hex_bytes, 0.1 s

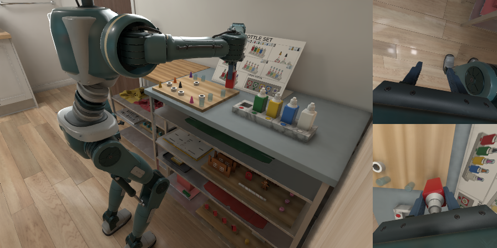R 231 347 1027, 0 100 0, 45 0 89, 42. L -450 847 1082, -1 100 -1, 71 -1 -71, 61. Base. Camera 1309, 1 53 85, 100 -1 0

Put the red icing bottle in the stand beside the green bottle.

7B07967C8803801839AC8800800800800800800713800800800
